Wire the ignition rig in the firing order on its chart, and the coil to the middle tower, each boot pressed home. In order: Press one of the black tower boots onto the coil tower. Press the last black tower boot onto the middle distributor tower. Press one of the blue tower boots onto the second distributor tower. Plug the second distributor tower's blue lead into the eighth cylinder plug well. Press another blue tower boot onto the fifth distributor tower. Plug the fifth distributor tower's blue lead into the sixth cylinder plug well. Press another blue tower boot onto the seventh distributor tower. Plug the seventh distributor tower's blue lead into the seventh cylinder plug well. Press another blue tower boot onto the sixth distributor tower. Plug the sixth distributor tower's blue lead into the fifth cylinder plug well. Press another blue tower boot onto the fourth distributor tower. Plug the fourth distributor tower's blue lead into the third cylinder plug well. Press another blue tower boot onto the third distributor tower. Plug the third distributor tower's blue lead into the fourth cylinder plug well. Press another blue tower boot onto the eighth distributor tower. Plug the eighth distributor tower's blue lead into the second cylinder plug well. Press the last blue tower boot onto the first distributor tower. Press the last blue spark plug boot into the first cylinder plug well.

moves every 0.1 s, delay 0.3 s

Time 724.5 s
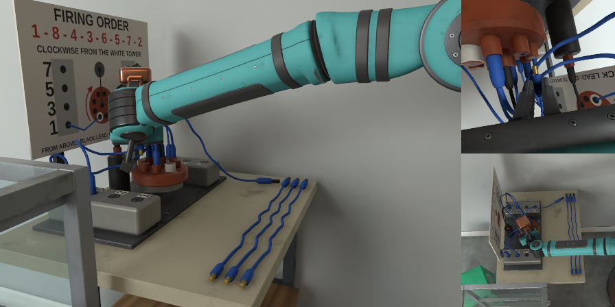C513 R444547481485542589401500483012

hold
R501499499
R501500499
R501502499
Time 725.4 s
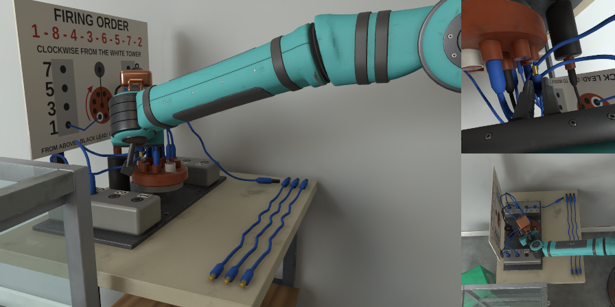C513 R444548481485542590401500483012

hold
R501502498
R502502498
R503503500
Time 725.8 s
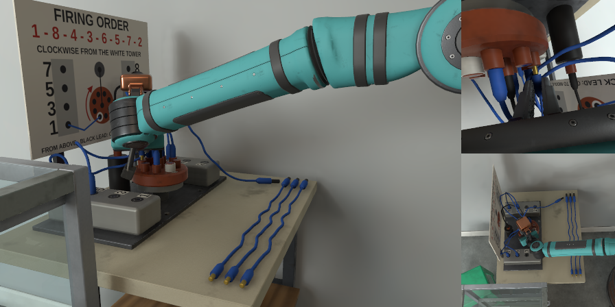C513 R444550481485542590401500483012

R503503501
R502504500
R501506500
R500507499
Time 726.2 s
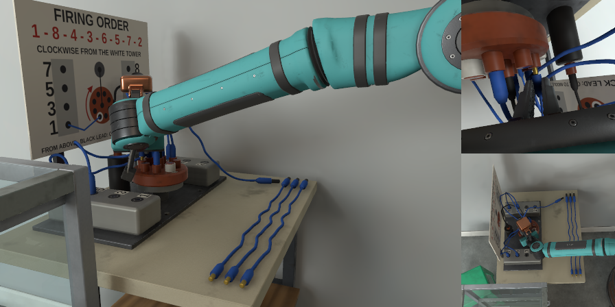C513 R444550481484541590401500483012

R501508500
R501509500
R501510500
R501511500
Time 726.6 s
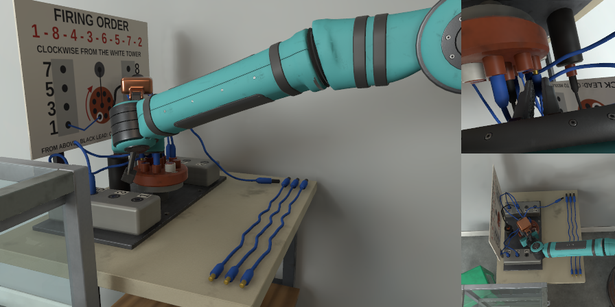C513 R444551481484541590401500483012

R501512500
R501512500
R501514500
R501499500500500500500
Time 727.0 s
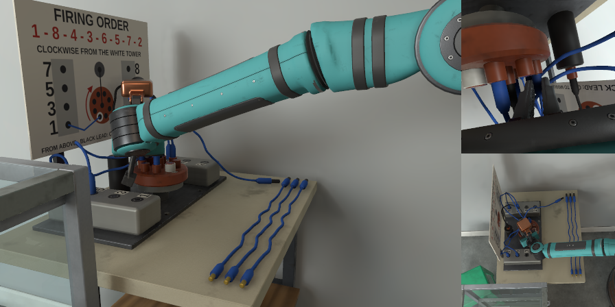C513 R444553481484540590401499483012

R501499500498500499500
hold
R501499500
hold
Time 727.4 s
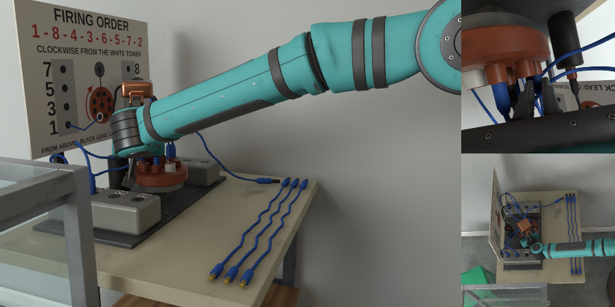C513 R444553480484539591401499483012

hold
R501497500499501499500
R501496500
hold
hold
